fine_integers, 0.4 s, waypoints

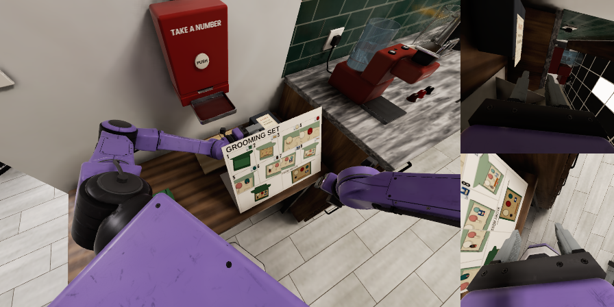R 468 -99 184, 42 0 -91, 0 -100 0, 70. L 601 235 135, 91 -42 -1, 1 0 100, 34. Base. Head 35 56. Camera 108 41 714, 46 32 -83, 57 -82 0
46799,-9904,18394,30676,-20,6779,6955,60082,23537,13477,13883,8853,8777,3436,0,0,0,6102,9779

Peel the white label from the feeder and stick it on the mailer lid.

46805,-9894,18389,30674,-20,6781,6955,63167,21985,7900,13837,8890,8835,3486,-2,0,-4,6095,9779
